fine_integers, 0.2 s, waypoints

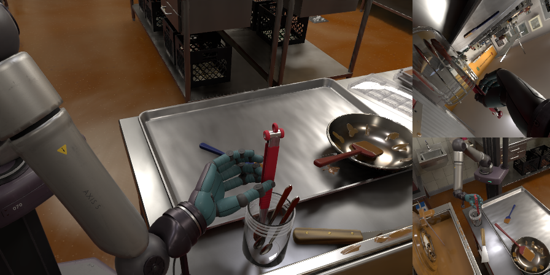R 570 190 174, 72 65 24, -63 76 -15, 7, tips 18 42 124, 22 64 123, 6 62 119, -12 76 122, -28 78 109. Camera 729 -242 611, -43 67 -61, 84 55 1
57007,18994,17383,-5730,12159,4915,667,1795,4151,12444,2222,6413,12319,625,6224,11932,-1241,7572,12175,-2770,7762,10936

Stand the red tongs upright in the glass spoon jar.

57021,18994,17376,-5733,12168,4913,1823,1245,2801,12544,2172,6963,12219,675,6774,11782,-1241,7872,12175,-2770,8261,10936
